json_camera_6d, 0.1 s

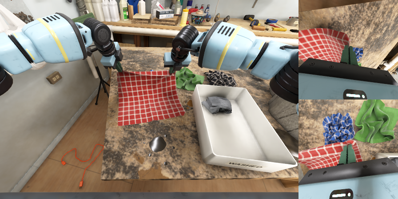R 119 -152 592, -3 26 97, 100 -5 4, 2. L -152 -157 582, 14 37 92, 17 -92 35, 2. Base. Head 0 47. Camera 482, 0 -68 -73
{"right": {"position": [0.119, -0.152, 0.592], "rotation": [-0.054, -0.966, 0.254, 0.998, -0.045, 0.040], "gripper": 0.002}, "left": {"position": [-0.152, -0.157, 0.582], "rotation": [-0.976, -0.107, 0.190, 0.169, -0.922, 0.347], "gripper": 0.002}, "base": [0.000, 0.000, 0.000], "head": [0.000, 0.821]}

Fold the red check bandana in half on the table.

{"right": {"position": [0.121, -0.145, 0.584], "rotation": [-0.060, -0.964, 0.258, 0.998, -0.052, 0.040], "gripper": 0.000}, "left": {"position": [-0.150, -0.146, 0.571], "rotation": [-0.976, -0.108, 0.189, 0.170, -0.922, 0.347], "gripper": 0.002}, "base": [0.000, 0.000, 0.000], "head": [0.000, 0.823]}
